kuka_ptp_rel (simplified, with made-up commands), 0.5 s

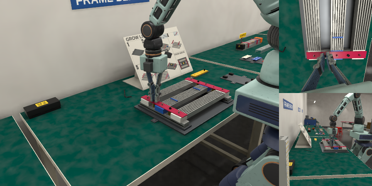R joints -46 35 -22 114 22 37 -95, 419 208 878, -2 0 -100, -97 -25 2, 8. Torso joints 371. Base. Camera -203 784 1302, 71 -56 -43, -64 -77 -5

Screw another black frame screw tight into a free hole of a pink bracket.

PTP_REL {A1 -11.01, A2 4.07, A3 -14.28, A4 0.04, A5 14.29, A6 3.83, A7 52.64}
GRIP(0.4)
